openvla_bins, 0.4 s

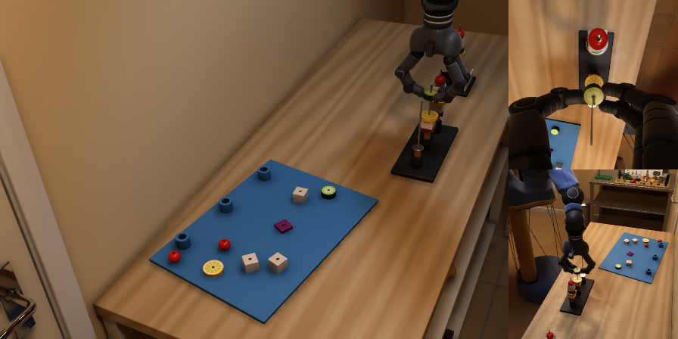R 405 -168 1456, 7 81 58, 88 22 -42, 24, tips 0 -25 158, 15 22 160, -15 20 160. Base. Camera 897, -8 -81 -58

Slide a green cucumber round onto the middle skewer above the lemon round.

130 151 145 128 128 128 15 128 128 128 128 128 128 128 128 128 128 128 128
